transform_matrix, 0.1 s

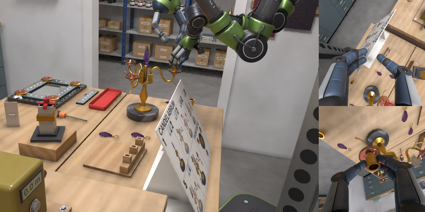R 477 250 254, 35 24 -90, -9 97 22, 20, tips 0 -19 145, 12 18 146, -12 17 147. L 287 545 431, -48 23 -85, 57 81 -11, 22, tips 0 20 146, 12 -19 147, -12 -19 147. Base. Camera -289 1292 602, 58 -72 -39, -75 -65 9
right matrix: -0.931 -0.086 0.355 0.477 0.002 0.971 0.240 0.250 -0.365 0.224 -0.904 0.254; gripper: 0.020; thumb: 0.000 -0.019 0.145; index: 0.012 0.018 0.146; middle: -0.012 0.017 0.147
left matrix: -0.665 0.572 -0.480 0.287 0.536 0.813 0.227 0.545 0.520 -0.107 -0.847 0.431; gripper: 0.022; thumb: 0.000 0.020 0.146; index: 0.012 -0.019 0.147; middle: -0.012 -0.019 0.147
base: 0.000 0.000 0.000

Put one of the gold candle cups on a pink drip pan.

right matrix: -0.866 0.286 0.410 0.475 0.351 0.932 0.090 0.249 -0.357 0.222 -0.907 0.255; gripper: 0.005; thumb: 0.000 -0.013 0.143; index: 0.012 0.011 0.144; middle: -0.012 0.010 0.145
left matrix: -0.665 0.572 -0.480 0.287 0.536 0.813 0.226 0.545 0.520 -0.107 -0.847 0.431
